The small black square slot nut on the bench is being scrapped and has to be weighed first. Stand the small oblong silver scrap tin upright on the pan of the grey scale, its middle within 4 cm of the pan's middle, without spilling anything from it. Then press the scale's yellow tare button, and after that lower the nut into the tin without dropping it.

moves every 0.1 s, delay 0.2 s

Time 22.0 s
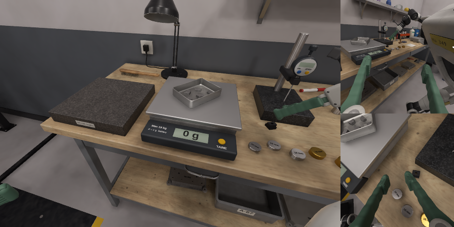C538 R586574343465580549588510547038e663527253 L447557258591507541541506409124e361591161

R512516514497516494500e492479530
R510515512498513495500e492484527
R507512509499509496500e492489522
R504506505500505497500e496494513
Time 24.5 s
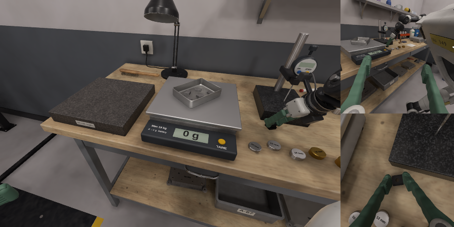C538 R594596355492586551599500515027e657514274 L447557258591507541541506409124e361591161

R500492500
R500484500
R500476500
R500471500e498489496
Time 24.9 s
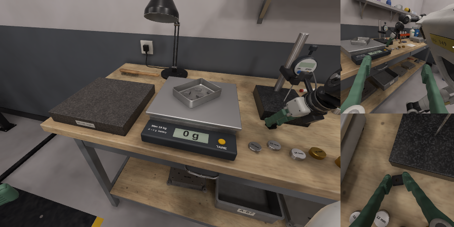C538 R594595355492586551599500515026e657514274 L447557257591507541541506409124e361591161

R500473500e495483495
R499479500e496485495
R499489500
R500496500
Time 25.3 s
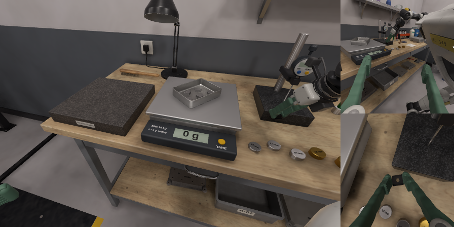C538 R594584355493586551599500515026e656509272 L447557258591507541541506409124e361591161

hold
hold
R493492502e495491505
R486483505e490482511
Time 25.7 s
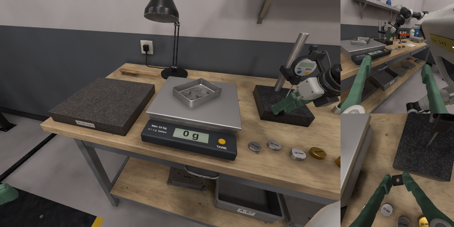C538 R594581355492586551599500515026e656507271 L447557257591507541541506409124e361591161

R478479508e487482520
R473477510500499500500
R471478511500498500500
R471482511
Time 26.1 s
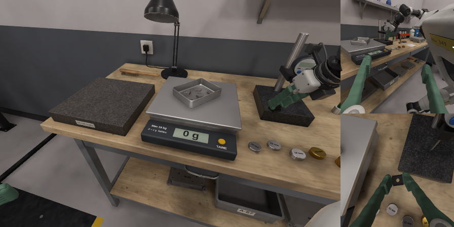C538 R588575357493586551599500515026e652502276 L447557258591507541541506409124e361591161

R471485510e477470515
R469486511500499501500e474466512
R465486512500498501500
R461488515
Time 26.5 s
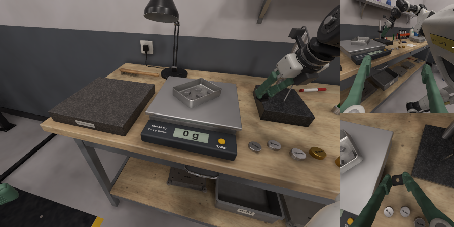C538 R576567361493586550599499516026e643492285 L447557257591507541541506409124e361590161

R456490516501498501500
R450491518
R447493519501498501500
R446497519500498500500e454487529
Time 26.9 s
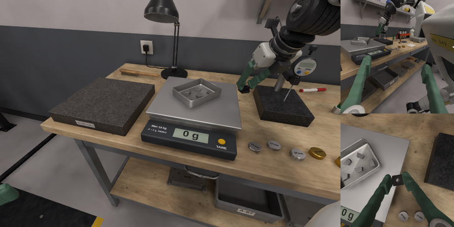C538 R560563367491586550598499518026e628478293 L447557258591507541541506409124e361591161

R448501519500497501500e461502535
R451504518e466513538
R459505516501498501500e473516533
R469505512e478514525
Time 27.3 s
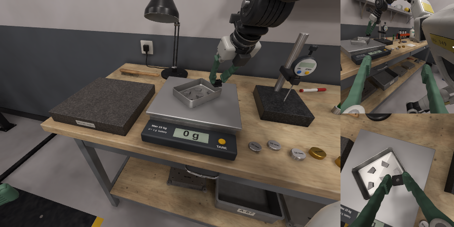C538 R537562375490586549598499521026e607471306 L448557258591507541541506409124e361591161

R481503506e487509515
R493501502
hold
hold
